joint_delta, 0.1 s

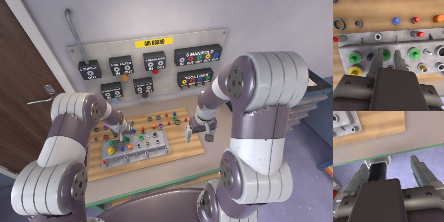R joints 10 7 17 126 0 31 -10, 338 -238 251, 0 0 -100, 0 -100 0, 94. L joints -12 35 34 85 1 11 -1, 513 88 115, 26 -6 -96, -22 -98 0, 25. Torso joints 778. Base. Camera 17 -18 850, 63 -15 -76, -23 -97 0

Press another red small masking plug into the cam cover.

R500499500501500500500500 L523582448398497567501500 B500500500
